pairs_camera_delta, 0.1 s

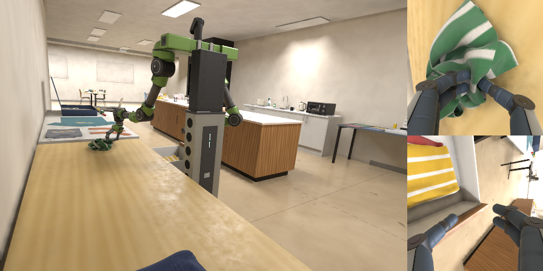R -167 9 1974, -48 44 76, -25 -90 36, 57, tips 0 -38 145, 12 36 146, -12 37 146. L -764 40 1821, -47 84 -28, 49 51 71, 13, tips 0 13 141, 12 -17 144, -12 -17 144. Base. Camera 1309, 7 -98 -21

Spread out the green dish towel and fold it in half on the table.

R: position x=+0 y=+0 z=+0 grip=+1 thumb thumb_x=+0 thumb_y=+0 thumb_z=+0 index index_x=+0 index_y=+0 index_z=+0 middle middle_x=+0 middle_y=+0 middle_z=+0 | L: position x=-1 y=+4 z=+0 rotation rx=+5.6 ry=+1.5 rz=-4.9 grip=-10 thumb thumb_x=+0 thumb_y=-4 thumb_z=+1 index index_x=+0 index_y=+5 index_z=-1 middle middle_x=+0 middle_y=+5 middle_z=+0 | base forward=+0 left=+0 turn_left=+0.0
